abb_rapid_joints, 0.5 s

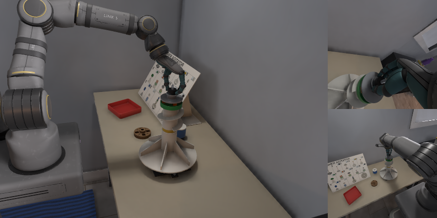R joints 93 -38 95 101 7 54 58, 492 76 304, 1 0 -100, 63 -77 1, 26, tips 13 17 105, 18 53 105, 3 58 105. Torso joints 499. Base. Camera 193 -678 657, 30 83 -47, 95 -31 5
MoveAbsJ [93.1,-37.6,94.8,100.5,6.9,54.5,58.1], vmax, fine, tool0;
g_MoveTo 25.9;
Set_thumb [12.6,17.2,104.8];
Set_index [18.1,53.3,105.1];
Set_middle [3.2,58.2,105.0];
Set_torso [499.0];
Set_base [0.0,0.0,0.0];

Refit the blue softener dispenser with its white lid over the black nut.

MoveAbsJ [93.0,-37.3,94.7,100.4,6.7,54.9,57.7], vmax, fine, tool0;
g_MoveTo 69.4;
Set_thumb [12.3,-1.6,104.1];
Set_index [17.3,80.3,104.8];
Set_middle [3.1,80.6,105.2];
Set_base [-0.2,0.1,0.0];
